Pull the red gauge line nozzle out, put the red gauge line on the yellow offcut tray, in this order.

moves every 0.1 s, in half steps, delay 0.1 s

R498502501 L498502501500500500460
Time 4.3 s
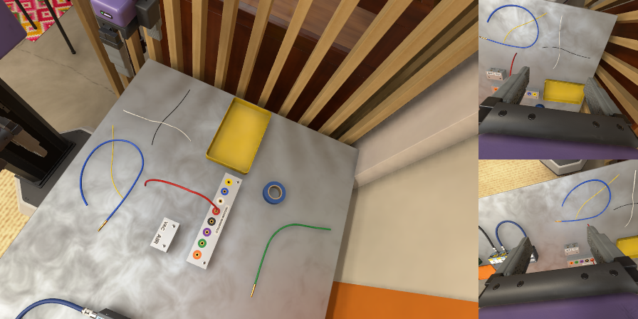C566 R431601281500600500540500592094e362541234 L469597345500600500539500592094e414518404

L501506496499496503460
L506514487496488506460
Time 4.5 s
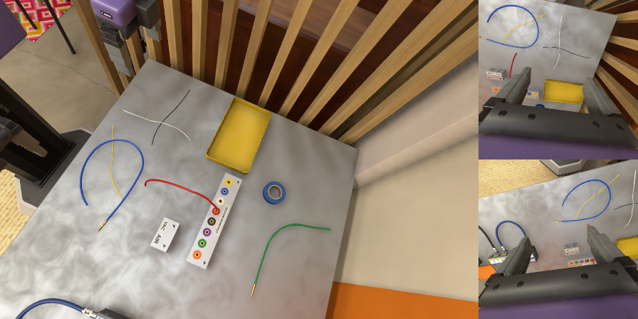C566 R431601281500600500540500592094e362541234 L469597345500600500539500592058e414518404

L515524476493478511482
L524536466489468517500
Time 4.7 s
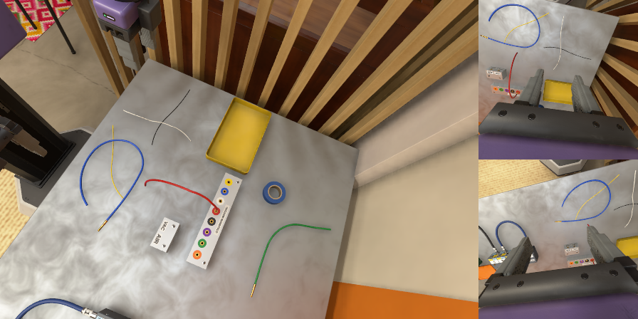C566 R431601282500600500540500592094e362541234 L470600343496600498532504595040e416518402

L529544458488462521500
L532548454485458523500
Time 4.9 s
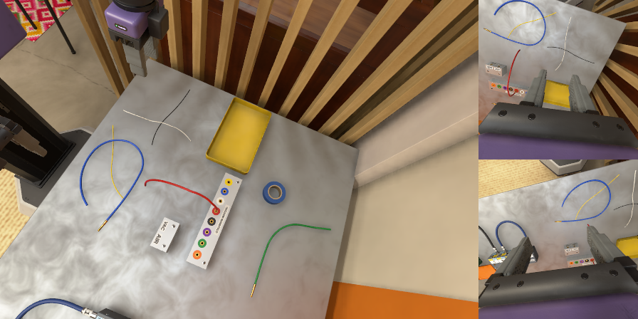C566 R431601281500600500540500592094e362541234 L472602340492600494524507597040e421520399

L532548452485458523500
L532546452485458523500
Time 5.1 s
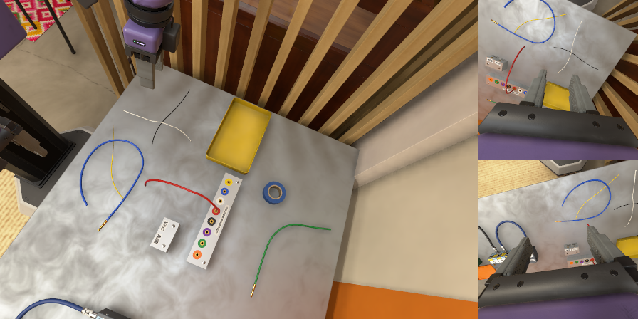C566 R431601281500600500540500592094e362541234 L475606336486598489512513599040e426523397

L532546452485458523500
L534546452485458523500
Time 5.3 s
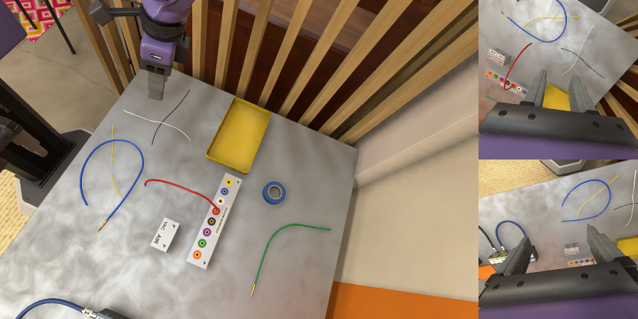C566 R431601282500600500540500592094e362541234 L479611331480596482495518598040e431526394

L536546451485456523500
L536546451485456523500
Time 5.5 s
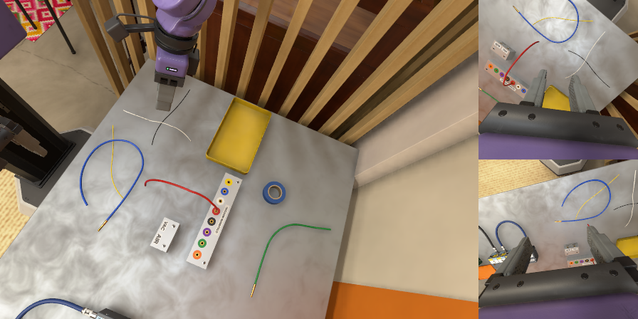C566 R431601281500600500540500592094e362541234 L482615327476594475482521596040e436530392

L536546451485456523500
L534546452485458523500
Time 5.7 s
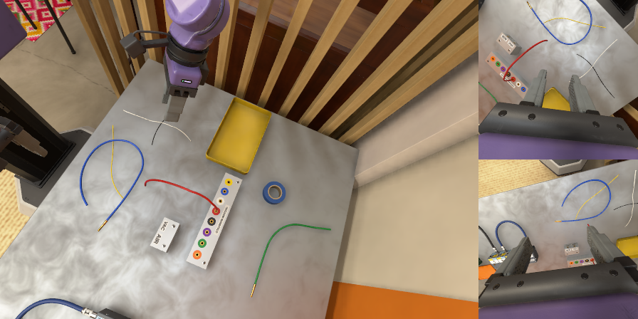C566 R431601281500600500540500592094e362541234 L484617324474592470472523593040e440534391

L536544451485458523500
L536544451485456523500
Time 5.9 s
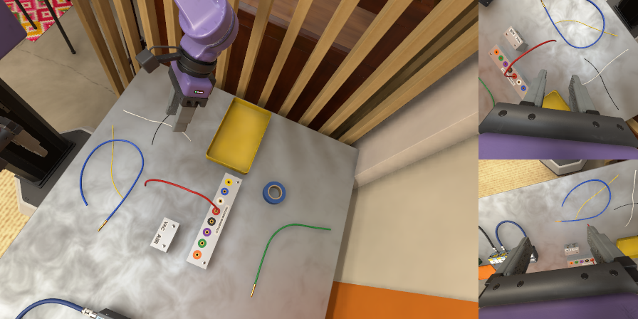C566 R431601281500600500540500592094e362541234 L487621320472589463460524588040e444538389

L537544450485456523500
L537544450485456523500
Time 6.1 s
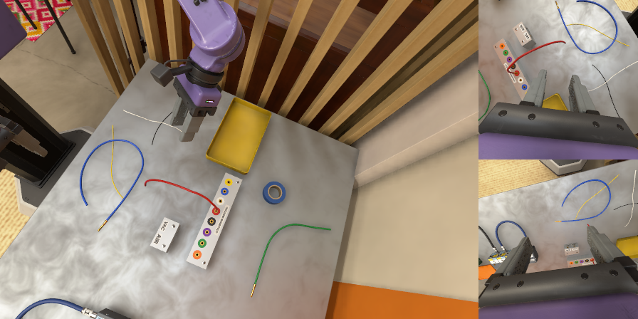C566 R431601281500600500540500592094e362541234 L490625316471585456447524581040e448542388

L537544450485456523500
L538544452485456523500
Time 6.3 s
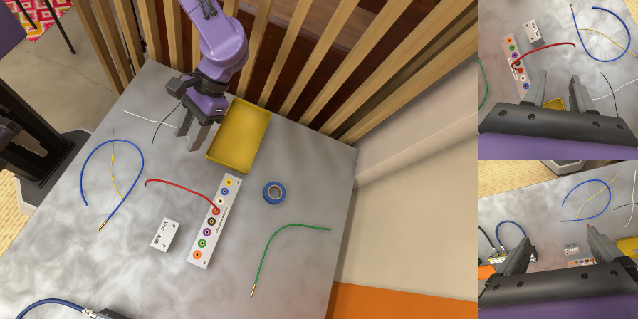C566 R431601281500600500540500592094e362541234 L493628312471581449436523573040e451547387

L538544452485456523500
L540544452484456521500
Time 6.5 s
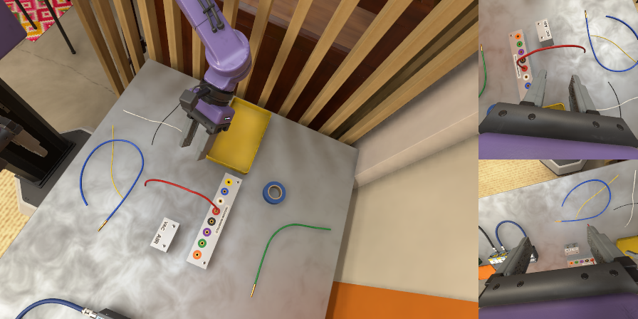C566 R431601281500600500540500592094e362541234 L497632308472577443426521564040e453552386

L540544452485456523500
L540544452485456523500
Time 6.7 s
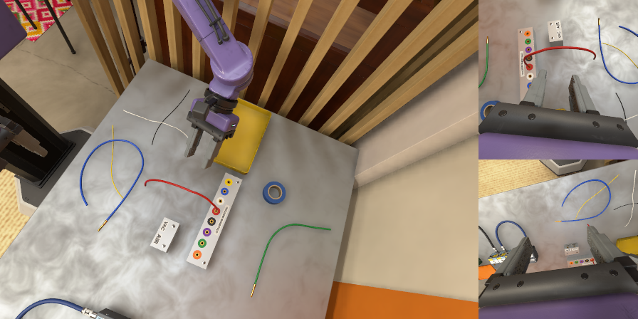C566 R431601281500600500540500592094e362541234 L500636304475573436417518553040e456557385

L540542452485456523500
L542544451485456523500
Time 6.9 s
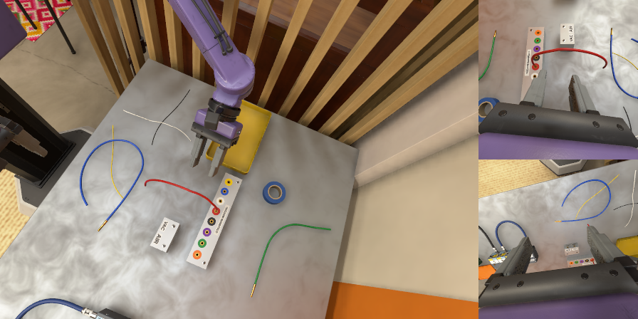C566 R431601281500600500540500592094e362541234 L504639300478569430410514542040e458562384

L542542451485456523500
L543544453485456523500
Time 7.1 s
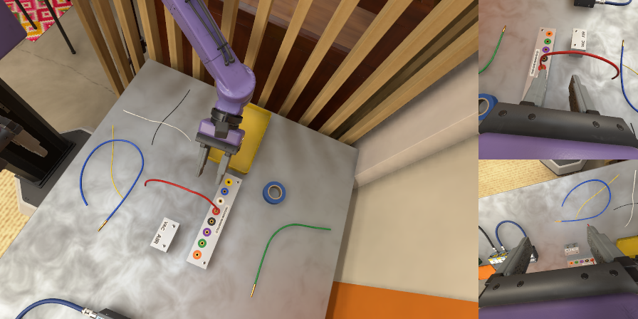C566 R431601281500600500540500592094e362541234 L507643296483564425405509530040e459567382

L538538459488460519500
L532532465488468515500
